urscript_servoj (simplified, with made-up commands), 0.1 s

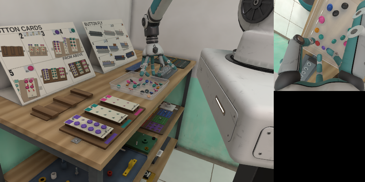R joints 66 62 69 -6 64 -19, 280 -561 64, -19 19 -96, 69 -67 -27, 49, tips 0 -32 147, 113 -36 129, 19 26 147, -19 27 147, -113 -37 129. Torso joints 780. Base. Camera 264 410 393, 9 -91 -41, -99 -13 8
servoj([1.1563, 1.0795, 1.1956, -0.1077, 1.1202, -0.3286])
rq_move(176)
set_thumb([0.000, -0.032, 0.147])
set_index([0.113, -0.036, 0.129])
set_middle([0.019, 0.026, 0.147])
set_ring([-0.019, 0.027, 0.147])
set_little([-0.113, -0.037, 0.129])
set_torso([0.780])
set_base([0.000, 0.000, 0.0000])

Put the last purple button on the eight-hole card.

servoj([1.1426, 1.0913, 1.1826, -0.1596, 1.1252, -0.4523])
set_middle([0.018, 0.026, 0.147])
